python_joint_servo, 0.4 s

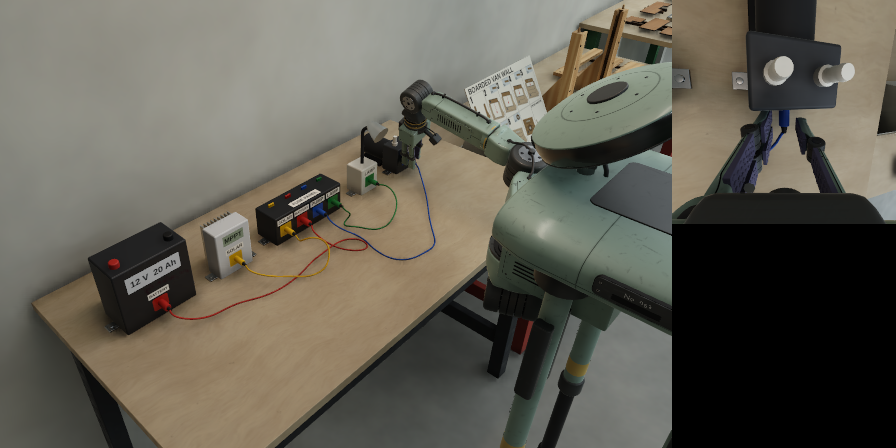R joints 68 102 -84 67 83 -89 -2, 792 -409 877, 18 -27 -94, 1 -96 28, 30. Torso joints 550. Base. Camera -128 875 1767, 56 -58 -59, -72 -69 -1
arm.servo_j([1.181, 1.774, -1.473, 1.172, 1.444, -1.550, -0.043])
arm.gripper.move(0.030)
torso.move(0.550)
base.move(0.000, 0.000, 0.000)

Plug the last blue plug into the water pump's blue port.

arm.servo_j([1.342, 1.827, -1.393, 1.370, 1.499, -1.581, 0.011])
arm.gripper.move(0.070)
torso.move(0.551)
